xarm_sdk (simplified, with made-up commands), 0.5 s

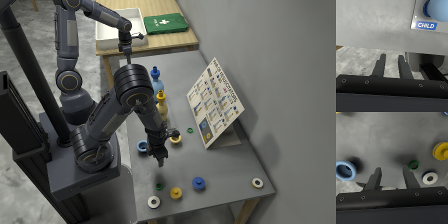R 307 -231 820, -1 0 -100, 3 -100 0, 46. L 402 380 942, 0 0 -100, -24 -97 0, 27. Base. Camera 94 -796 1749, 30 63 -72, 90 -44 -1
right.set_servo_cartesian([306.9, -230.9, 820.3, -179.9, 0.4, 1.8])
right.set_gripper_position(354)
left.set_servo_cartesian([401.5, 379.5, 941.7, 179.9, 0.0, -13.7])
left.set_gripper_position(205)
base.move(0.0, 0.0, 0.0)

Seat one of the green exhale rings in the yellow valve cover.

right.set_servo_cartesian([275.9, -300.7, 766.2, -180.1, 0.2, 0.0])
left.set_servo_cartesian([401.7, 379.4, 941.9, 179.9, -0.1, -13.8])
base.move(0.1, 0.1, 0.0)
